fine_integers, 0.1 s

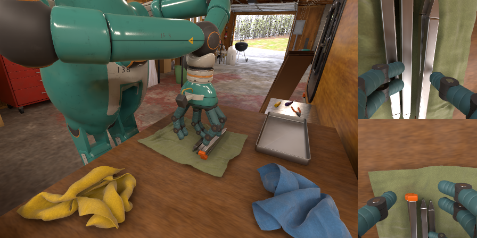R 463 -112 891, -1 0 -100, -100 -1 1, 50, tips 0 -34 146, 12 33 147, -12 33 147. L 456 31 837, 34 0 -94, 94 0 34, 30, tips 0 24 146, 12 -23 148, -12 -24 147. Base. Camera 655 -511 1138, -47 78 -41, 85 53 3
46297,-11156,89146,22208,-22070,-135,4994,0,-3411,14570,1152,3266,14689,-1151,3320,14722,45613,3122,83748,20291,20310,3553,3018,0,2366,14581,1151,-2346,14757,-1152,-2378,14701,0,0,0

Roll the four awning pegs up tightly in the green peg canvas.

46315,-11153,89182,22211,-22073,-127,4991,0,-3371,14569,1152,3278,14682,-1152,3334,14716,45508,3201,84400,20556,20779,2883,3125,0,2361,14586,1151,-2453,14704,-1151,-2423,14711,5,1,0
